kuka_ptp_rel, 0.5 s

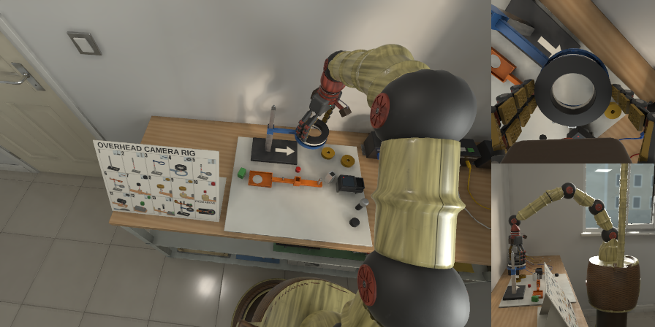R joints -16 28 23 74 2 55 -45, 678 193 1010, 0 3 -100, 86 -50 -2, 114. Torso joints 253. Camera 43 219 1728, 48 19 -86, 36 -93 0

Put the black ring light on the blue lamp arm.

PTP_REL {A1 -0.03, A2 1.23, A3 -1.31, A4 0.47, A5 0.01, A6 -0.37, A7 0.02}
GRIP(103.0)
